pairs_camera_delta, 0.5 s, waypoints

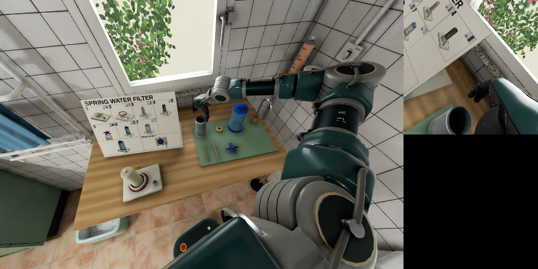R -5 -102 686, -1 60 80, -66 -61 45, 74, tips 15 2 124, 24 92 125, 6 91 125, -10 40 66, -21 39 60. Base. Head -31 53. Camera 656, 0 -60 -80

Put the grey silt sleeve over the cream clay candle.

position x=+1 y=+26 z=+33 rotation rx=+0.0 ry=-0.1 rz=+0.0 grip=-26 thumb thumb_x=+0 thumb_y=+12 thumb_z=+0 index index_x=+0 index_y=-14 index_z=+0 middle middle_x=+0 middle_y=-13 middle_z=+0 ring ring_x=+0 ring_y=+0 ring_z=+0 little little_x=+0 little_y=+0 little_z=+0 | base forward=+0 left=+0 turn_left=+0.0
